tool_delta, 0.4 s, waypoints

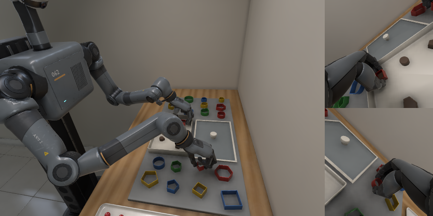R 97 550 475, -1 100 0, 100 1 -7, 22, tips 17 27 123, 25 66 124, 6 65 124, -13 40 61. L 60 568 775, 0 100 0, -99 0 17, 27, tips 17 -23 124, 25 -66 125, 6 -67 124, -14 -43 56. Base. Camera 606, -5 53 85, 100 9 0

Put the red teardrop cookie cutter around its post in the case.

R515486480500500482485t501511498i500495499m500496499r500501497 L499500483500500501525t500512500i501485500m500485500r500501505 B500500501
